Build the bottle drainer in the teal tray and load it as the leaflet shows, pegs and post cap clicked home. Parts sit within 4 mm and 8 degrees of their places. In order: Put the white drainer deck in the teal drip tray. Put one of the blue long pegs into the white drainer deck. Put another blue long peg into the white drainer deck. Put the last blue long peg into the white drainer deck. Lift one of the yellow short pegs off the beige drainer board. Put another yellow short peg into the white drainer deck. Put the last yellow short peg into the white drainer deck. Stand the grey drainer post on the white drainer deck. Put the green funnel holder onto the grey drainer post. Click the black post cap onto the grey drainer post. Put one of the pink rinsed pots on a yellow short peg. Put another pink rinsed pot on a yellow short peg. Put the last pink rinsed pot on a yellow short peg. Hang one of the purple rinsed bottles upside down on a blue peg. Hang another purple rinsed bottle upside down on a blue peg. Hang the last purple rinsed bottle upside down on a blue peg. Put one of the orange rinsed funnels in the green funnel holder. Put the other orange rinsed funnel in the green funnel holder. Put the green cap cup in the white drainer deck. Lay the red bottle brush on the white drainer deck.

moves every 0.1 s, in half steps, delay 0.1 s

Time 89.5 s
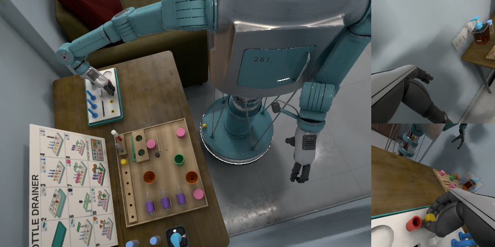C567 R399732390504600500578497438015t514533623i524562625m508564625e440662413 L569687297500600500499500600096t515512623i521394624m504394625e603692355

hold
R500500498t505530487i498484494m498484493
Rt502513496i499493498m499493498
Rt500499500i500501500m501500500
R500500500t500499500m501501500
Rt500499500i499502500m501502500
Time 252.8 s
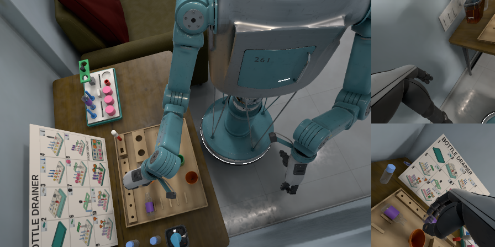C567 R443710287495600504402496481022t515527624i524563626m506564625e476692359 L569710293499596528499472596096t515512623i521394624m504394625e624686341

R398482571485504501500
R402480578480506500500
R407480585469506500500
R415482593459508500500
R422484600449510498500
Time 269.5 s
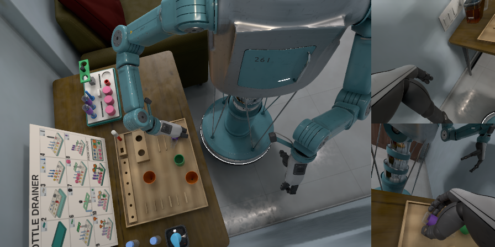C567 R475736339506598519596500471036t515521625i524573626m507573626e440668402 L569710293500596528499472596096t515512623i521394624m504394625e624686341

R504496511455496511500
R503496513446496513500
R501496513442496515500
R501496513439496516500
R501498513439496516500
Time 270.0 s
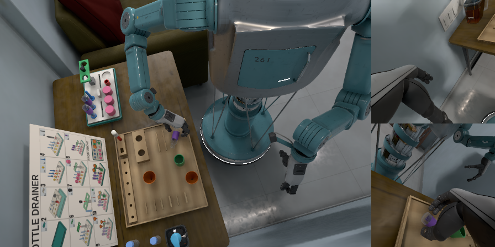C567 R476735341495596474597498474042t515519625i524575626m507575626e451665425 L569710293499596528499472596096t515512623i521394624m504394625e624686341

R502500511441496516500
R502502511444496515500e582502560
R502502509450496514500
R501502506461498512500
R499500504471498510500
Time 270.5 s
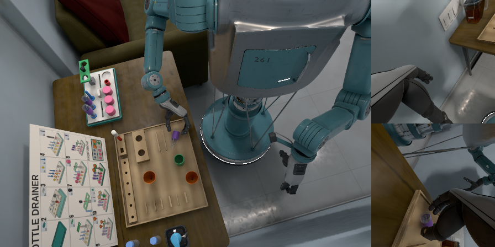C567 R476734342485571431597499478042t515519625i524575626m507575626e471665440 L569710293500596528499472596096t515512623i521394624m504394625e624686341

R500500502485498505500
R502500500493498503500
hold
R500500500500500500500
R500502500
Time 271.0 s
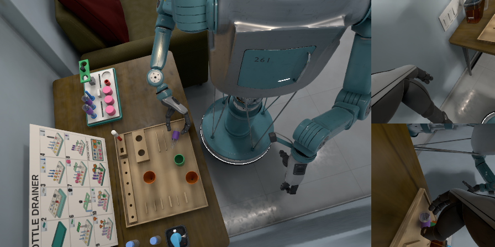C567 R476734342483562424598500478042t515519625i524575626m507575626e476667441 L569710293500596528499472596096t515512623i521394624m504394625e624686341

R498512500
R500520500502500498500
R500514498
hold
hold
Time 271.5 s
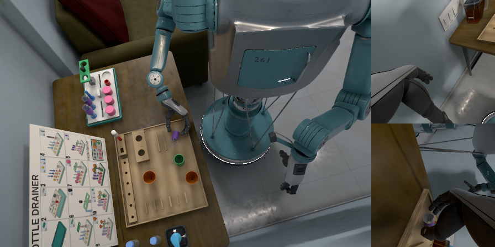C567 R475737342484563424598499478042t515519625i524575626m507575626e476668440 L569710293500596528499472596096t515512623i521394624m504394625e624686341

Rt500503500i500498500m499497500
Rt500507500i500495500m499494500
hold
Rt500506500i500494500m500494500
Rt500505500i500494500m500494500
Rt500505500i500494500m500494500
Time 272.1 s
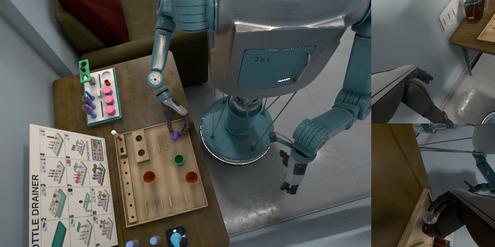C567 R476737342484563424598499478026t515527625i524569626m506567626e476668440 L569710293500596528499472596096t515512623i521394624m504394625e624686341

Rt500505500i500494500m500494500
Rt500500499i500494500m500497500
Rt500504499i500498499m500498499
Rt501509498i500497499m500497498
Rt501512497i500497498
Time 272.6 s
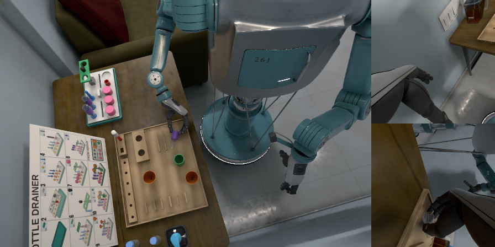C567 R475737342484563424598500478022t515528625i524565626m506564626e476668440 L569710293500596528499472596096t515512623i521394624m504394625e624686341

R500488500500502500500t501509498i500497499
R500472502500504498500
R496446501501514486500t501507498i499496499m500496498
R489424504502526472500e515470526
R473408511504536462500
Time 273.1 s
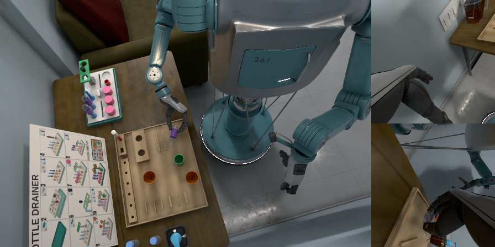C567 R474726342482566427594490468021t515529624i524566625m506564625e477663444 L569710293500596528499472596096t515512623i521394624m504394625e624686341

R456398517503542458500t501509498i499495499e530458533
R440408524501542457500t500510498m500495499e533464529
R433428529501540457500
R433448527503542456500m500495498
R438464524503546454500t501510497
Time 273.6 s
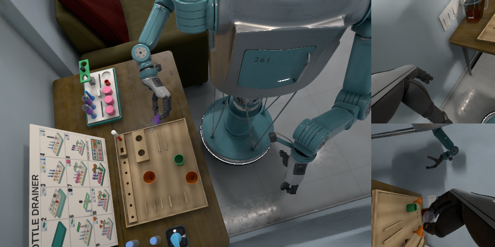C567 R460705349485575436566459436021t515529624i524565625m506564626e482653450 L569710293500596528499472596096t515512623i521394624m504394625e624686341

R438472524501546453500
R431476529501546453500e526506503
R417478534503546454500t501509498e522520494
R404480539504548452500t501508498m500496499e513528488
R395482544504546452500t501509498e497526487
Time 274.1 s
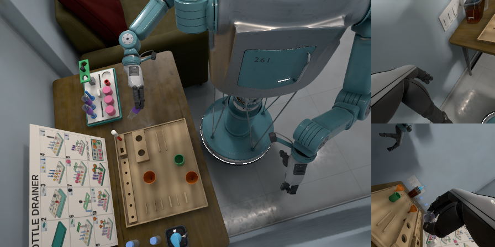C567 R439699357494582444512444418021t515529624i524565625m506564625e487655451 L569710293499596528499472596096t515512623i521394624m504394625e624686341

R391484545503546454500t501510497m500495498e487526485
R391482545503548454500e479520485
R390482547504548452500e471518484
R397484544504546452500e460510484
R406488538503546454500e462508484
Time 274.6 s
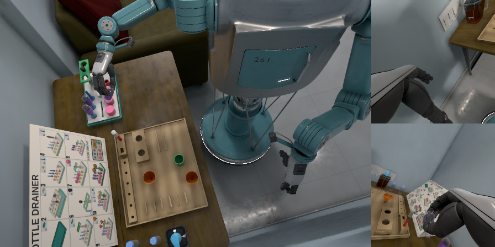C567 R411694370508584446453455424020t515529624i524565625m507564625e479660446 L569710293500596528499472596096t515512623i521394624m504394625e624686341

R420492532503546454500e466506485
R431494529503546454500e470506486
R437496528505544454500e469506483
R437498526505542458500e466510479
R431504529503534468500e454502476
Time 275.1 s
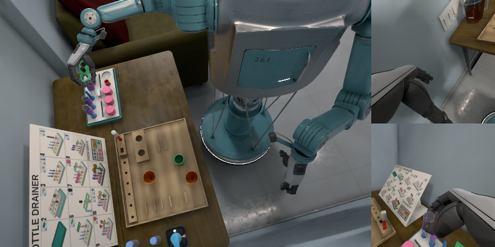C567 R393692378521579443414486450020t515529624i524565625m507564625e470662441 L569710293500596528499472596096t515512623i521394624m504394625e624686341

R424512533502522478500t500509498m499496499e444492474
R439522528503514486500t500508499
R464530515502512488500t501509498
R487522505502508492500t501508498
Rt501507498i500497499m500497499
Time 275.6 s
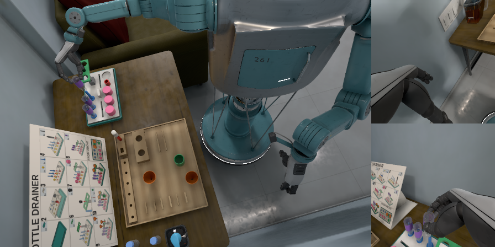C567 R380698383524577440407500463021t515529624i524565625m506564625e460661436 L569710293500596528499472596096t515512623i521394624m504394625e624686341

hold
R500500500
Ri499496499
R500504500503500505500
R502508500507500507500
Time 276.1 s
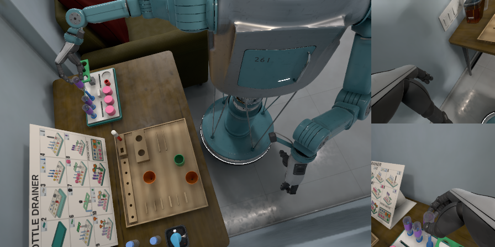C567 R380698383523578441407499463021t515529624i524565625m506564625e461661436 L569710293500596528499472596096t515512623i521394624m504394625e624686341

R502512498507500506500
R500516500
R500526500
R500536500
R500542500
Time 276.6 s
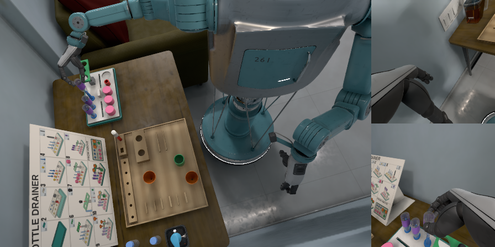C567 R380704383521580444407498463021t515529624i524566625m506564625e462664435 L569710293500596528499472596096t515512623i521394624m504394625e624686341

R500544500
R500542500
R500540500
R500532500
R500518500
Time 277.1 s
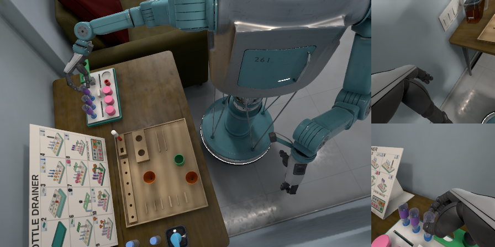C567 R380715383521580443407498463021t515529624i524566625m506564625e462668431 L569710293500596528499472596096t515512623i521394624m504394625e624686341

R500506500
R500502500
hold
hold
Rt500506499i500497499
Rt500502500i500499500m500499500
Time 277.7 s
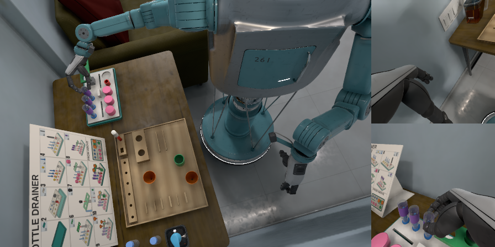C567 R380716383521580444407498463021t515529624i524566625m506564625e461669431 L569710293500596528499472596096t515512623i521394624m504394625e624686341

Rt500499500i500501500m500501500
hold
Rt500499500i500502500m500502500
Rt500498500i500503500m500503500
Rt500495500i500505500m500505500
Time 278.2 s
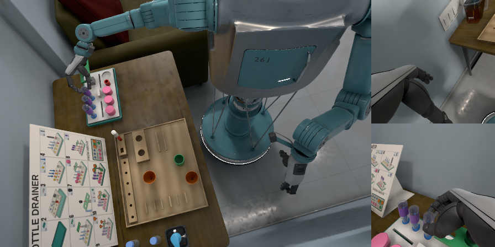C567 R380716383521580444407498463025t515527624i524567625m506566626e461669431 L569710293500596528499472596096t515512623i521394624m504394625e624686341

Rt500494500i500505500m500506500
Ri500503500
hold
hold
hold
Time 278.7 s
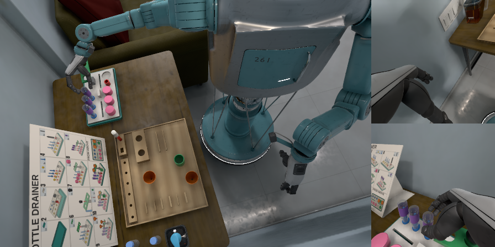C567 R380716383521580444407498463036t515521624i524572625m506572626e461669431 L569710293500596528499472596096t515512623i521394624m504394625e624686341

hold
hold
R500474500t500496500i500503500m500504500
R503448495t500491500i500509500m500509500
R525442470502498502500t500489500i500511500m500511500
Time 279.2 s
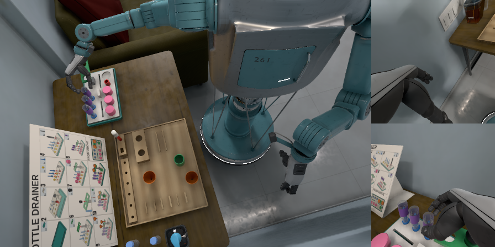C567 R380712383521580444407498463040t515519624i524574625m506574626e462667433 L569710293500596528499472596096t515512623i521394624m504394625e624686341

R547450442505496505500i500509500
R564466417512490509500
R576480401516484511500e518502510
R581490396518482512500e507514493
R579496394518484512500e499518485
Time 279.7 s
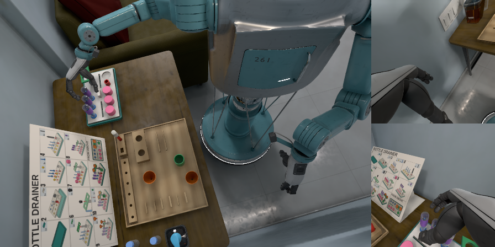C567 R395703364519587454411496455059t515510625i524584626m506584626e467666438 L569710293500596528499472596096t515512623i521394624m504394625e624686341

R579498396518486512500
R581500396514486509500
R581502396514488509500
R581502396514488509500
R579500396514488509500
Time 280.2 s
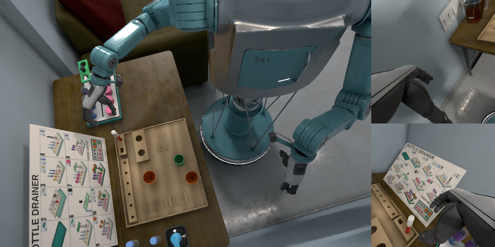C567 R416703337515594470417495444059t515510625i524584626m506584626e462672428 L569710293500596528499472596096t515512623i521394624m504394625e624686341

R578502398514488509500
R581506396516486510500
R581510396518484512500
R580518398520482512500
R578530402520482512500
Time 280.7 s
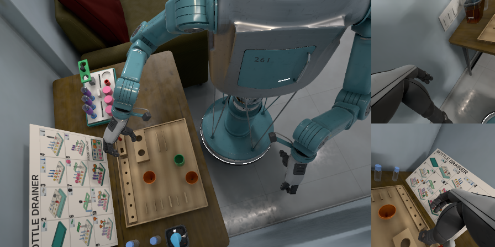C567 R438705310508599487426497433059t515510625i524584625m506584626e449678401 L569710293500596528499472596096t515512623i521394624m504394625e624686341

R567548414516486511500
R555564432511490508500
R537566459507492504500
R520556482506492501500
R507534493
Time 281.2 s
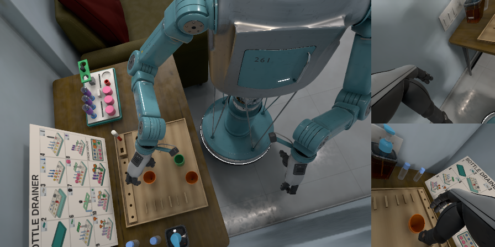C567 R451719293500600499433500426059t515510625i524584625m506584626e452683382 L569710293500596528499472596096t515512623i521394624m504394625e624686341

R502512498500498500500
hold
hold
R502516502
R502530502
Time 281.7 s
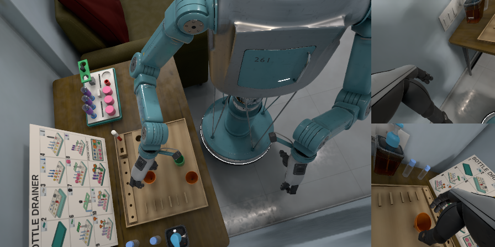C567 R452723293500600500434500425059t515510625i524584625m506584626e452684383 L569710293500596528499472596096t515512623i521394624m504394625e624686341

R502534502
R502528502
R502516502
R500506500
hold
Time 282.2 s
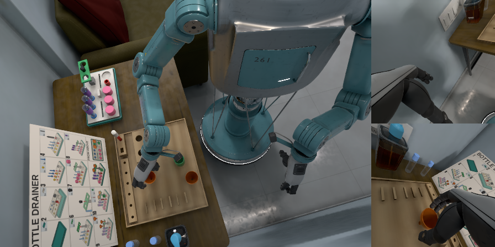C567 R452729293500600500434500425059t515510625i524584625m506584626e454685384 L569710293500596528499472596096t515512623i521394624m504394625e624686341

hold
Rt500504500i500497500m500497500
Rt500506500i500495500m500495500
Rm500495500
Rt500505500i500495500m500494500
Rt500504500i500495500m500494500
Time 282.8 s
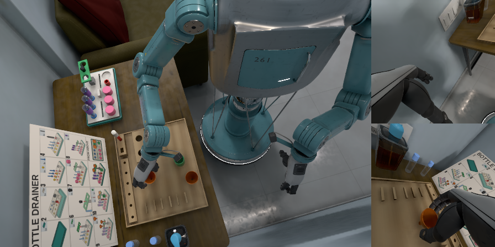C567 R452729293500600500434500425049t515515625i524579626m506578626e454685384 L569710293500596528499472596096t515512623i521394624m504394625e624686341

Rt500504500i500495500m500494500
Rt500504500i500495500m500494500
Rt500499500i500498500m500499499
Rt500504500m500498499
Rt501508499i499498500m500497499
